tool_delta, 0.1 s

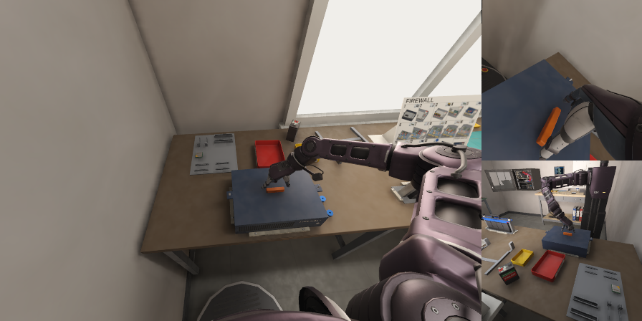R 130 525 345, 0 100 0, -100 0 -9, 58, tips 13 -8 104, 13 87 105, 5 37 62, -9 34 55, -18 33 50. Base. Head -12 48. Camera 649, 0 74 67, 100 0 0

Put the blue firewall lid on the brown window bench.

R500499503500500500501t500500500i500500500m500500500r500500500l500500500 B500500500
